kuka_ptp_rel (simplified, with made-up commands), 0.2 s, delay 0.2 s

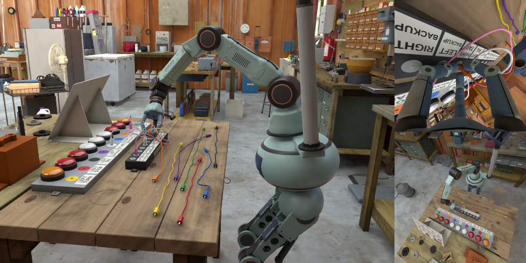R joints 19 44 85 47 67 -136, 530 -21 52, 3 67 -74, 1 74 67, 13, tips 0 -13 144, 13 7 145, -13 7 145. Torso joints 266. Base. Camera 200 1369 464, 9 -96 -27, -100 -9 1

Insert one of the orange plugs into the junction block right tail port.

PTP_REL {A1 -2.12, A2 -2.59, A3 1.46, A4 -4.81, A5 -3.88, A6 5.61}
GRIP(29.2)
SET_thumb({thumb_x 0.0, thumb_y -3.3, thumb_z 1.2})
SET_index({index_x -1.3, index_y -1.8, index_z -0.6})
SET_middle({middle_x 0.9, middle_y -1.3, middle_z -0.6})
